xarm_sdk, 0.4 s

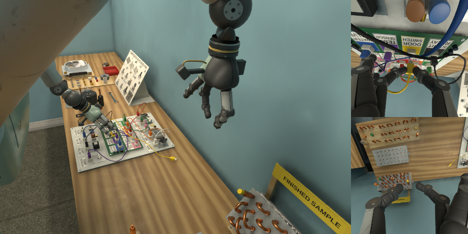R 538 -144 523, 0 0 -100, 0 100 0, 27, tips 0 -23 145, 23 103 129, 0 21 147, -23 103 129. L 366 562 90, 65 0 -76, -4 100 -4, 9, tips 0 15 144, 23 -77 145, 0 -12 145, -23 -77 146. Base. Camera 268 -537 807, 34 78 -53, 92 -38 5
right.set_servo_cartesian([538.5, -144.4, 522.7, -179.8, -0.2, 180.0])
right.set_gripper_position(179)
right.move_thumb(0.0, -22.8, 144.7)
right.move_index(23.0, 102.7, 129.0)
right.move_middle(0.0, 21.4, 146.6)
right.move_ring(-23.0, 102.7, 129.0)
left.set_servo_cartesian([366.3, 562.2, 90.2, -177.3, 40.4, -176.2])
left.set_gripper_position(64)
left.move_thumb(0.0, 15.5, 143.9)
left.move_index(23.0, -77.2, 145.5)
left.move_middle(0.0, -11.7, 144.9)
left.move_ring(-23.0, -76.7, 145.8)
base.move(0.0, 0.0, 0.0)

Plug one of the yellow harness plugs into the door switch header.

right.set_servo_cartesian([538.3, -144.6, 522.8, -179.8, -0.2, 180.0])
right.set_gripper_position(180)
right.move_thumb(0.0, -22.9, 144.5)
right.move_index(23.0, 102.2, 129.1)
right.move_middle(0.0, 21.3, 146.7)
right.move_ring(-23.0, 102.2, 129.1)
left.set_servo_cartesian([367.5, 562.9, 78.4, -176.0, 33.8, -176.1])
left.set_gripper_position(0)
left.move_thumb(0.0, -4.5, 134.6)
left.move_index(23.0, -77.1, 145.6)
left.move_middle(0.0, 18.8, 126.8)
left.move_ring(-23.0, -76.9, 145.7)
base.move(0.1, 0.1, 0.0)
